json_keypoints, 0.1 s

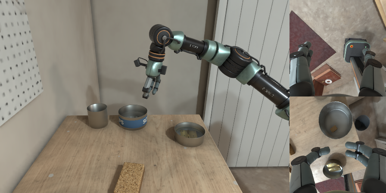R 365 -723 137, 9 -15 -99, -91 -41 -2, 34, tips 0 -26 130, 12 25 131, -12 25 131. L 411 361 -4, 0 0 -100, 0 -100 0, 126, tips 0 75 145, 12 -74 147, -12 -74 147. Camera 900 -222 446, -66 -64 -39, -70 72 0
{"right": {"points": [353.7, -706.0, 255.2, 389.5, -712.3, 137.6, 339.8, -734.6, 136.3], "thumb": [0.0, -26.5, 129.8], "index": [11.5, 24.6, 130.6], "middle": [-11.5, 25.5, 131.0]}, "left": {"points": [411.2, 361.0, 116.1, 411.0, 288.0, -4.0, 411.0, 434.1, -3.8], "thumb": [0.0, 75.1, 145.4], "index": [11.5, -74.1, 146.5], "middle": [-11.5, -74.1, 146.5]}}

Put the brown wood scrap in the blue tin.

{"done": true}
